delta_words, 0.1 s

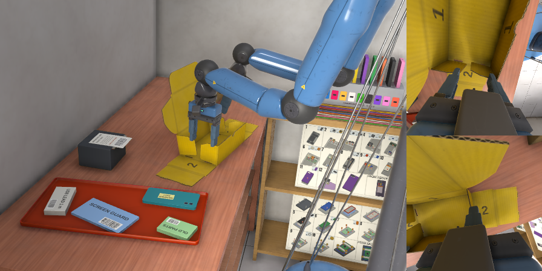R 100 624 1557, -24 96 13, 48 0 88, 0. L 28 641 1336, 0 100 0, 88 0 -48, 66. Base. Camera 725, 2 43 90, 100 -4 0

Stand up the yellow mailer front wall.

R left 5 down 19 near 6 tipaway 1 tipleft 1 open 1 L right 2 down 12 near 2 tipaway 0 open 1 B500500500
